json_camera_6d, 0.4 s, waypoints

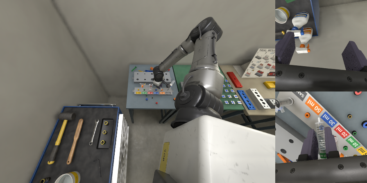R 194 -48 822, 24 53 81, -63 72 -29, 17. L -326 530 -26, 0 51 86, -32 82 -48, 94. Base. Head -71 60. Camera 824, 0 -51 -86
{"right": {"position": [0.194, -0.048, 0.822], "rotation": [0.737, 0.444, -0.509, -0.632, 0.720, -0.287], "gripper": 0.017}, "left": {"position": [-0.326, 0.530, -0.026], "rotation": [0.946, 0.280, -0.164, -0.324, 0.816, -0.478], "gripper": 0.094}, "base": [0.000, 0.000, 0.000], "head": [-1.241, 1.040]}

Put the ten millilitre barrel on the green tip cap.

{"right": {"position": [0.148, 0.008, 0.810], "rotation": [0.498, 0.821, -0.280, -0.867, 0.461, -0.189], "gripper": 0.010}, "left": {"position": [-0.326, 0.529, -0.026], "rotation": [0.946, 0.280, -0.165, -0.324, 0.816, -0.478], "gripper": 0.094}, "base": [0.000, 0.000, 0.000], "head": [-1.239, 1.040]}
